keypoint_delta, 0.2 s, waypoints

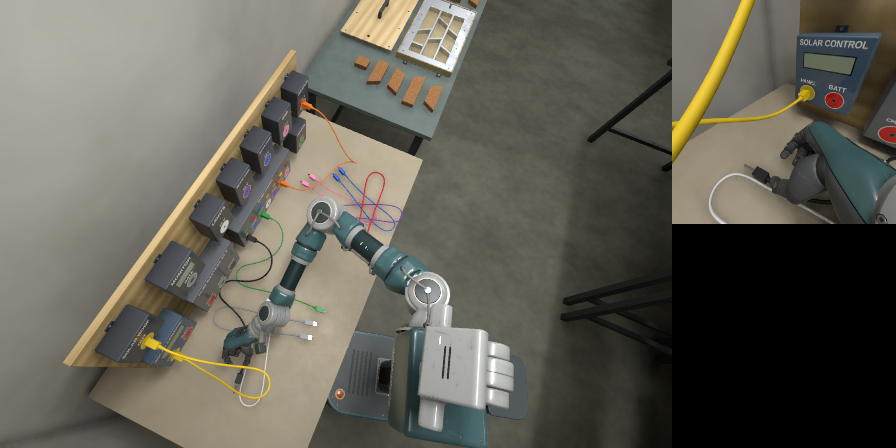R -203 1146 22, -4 79 -61, -100 0 6, 16, tips 15 25 125, 15 69 125, 7 44 74, -10 40 66, -22 39 60. Base. Camera 1211, 8 91 40, 100 -9 0

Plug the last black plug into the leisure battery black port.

R499504499497500501505500500t500500500i500500500m500500500r500500500l500500500 B500500500
